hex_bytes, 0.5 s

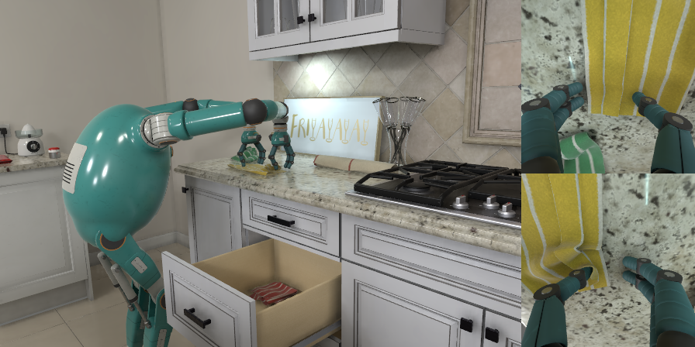R 80 307 1777, 1 100 0, 82 -1 57, 41, tips 0 -29 146, 12 28 147, -12 29 147. L -50 310 1912, 3 100 0, -86 3 -50, 70, tips 0 44 146, 12 -44 146, -12 -43 146. Base. Camera 1242, -1 19 98, 100 3 0

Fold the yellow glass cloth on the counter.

7E27AA7F2800800800D0780085E8008007A68008007A68008008008008008008007128008027F4800800800800800800800800800
